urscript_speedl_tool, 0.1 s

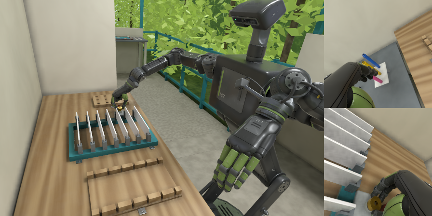R -207 529 1075, 0 100 0, -99 0 -12, 16, tips 9 31 123, 25 62 125, 6 61 124, -10 43 56, -22 42 51. L 192 327 376, 0 100 0, 81 0 59, 96, tips 15 12 123, 21 -106 124, 4 -106 125, -13 -107 122, -28 -104 102. Base. Camera 1434, 3 43 90, 100 -7 0

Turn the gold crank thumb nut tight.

speedl(in_tool([0.000, 0.000, 0.000, 0.00, 0.00, 0.00]), a=5) # right
rq_move(249) # right
set_thumb([-0.099, -0.160, 0.050]) # right
set_index([0.030, 0.080, 0.030]) # right
set_middle([0.017, 0.069, 0.030]) # right
set_ring([0.000, 0.000, 0.000]) # right
set_little([0.000, 0.000, 0.000]) # right
speedl(in_tool([0.000, 0.000, 0.000, 0.00, 0.00, 0.00]), a=5) # left
rq_move(0) # left
set_thumb([0.000, 0.000, 0.000]) # left
set_index([0.000, 0.000, 0.000]) # left
set_middle([0.000, 0.000, 0.000]) # left
set_ring([0.000, 0.000, 0.000]) # left
set_little([0.000, 0.000, 0.000]) # left
set_base([0.000, 0.000, 0.00])
